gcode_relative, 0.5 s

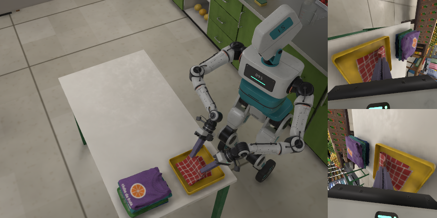R 673 -8 887, 73 6 -68, -68 20 -71, 3. L 704 100 889, 58 -44 -69, 68 -20 71, 3. Base. Camera 1506 639 2557, -44 -46 -77, -72 69 -1

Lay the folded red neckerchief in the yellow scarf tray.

T1 G91 G1 X-19.2 Y3.8 Z-23.5 A1.2 B4.6 C0.0 S0.0
T2 G91 G1 X-19.3 Y3.8 Z-23.8 A1.1 B4.2 C0.0 S0.0
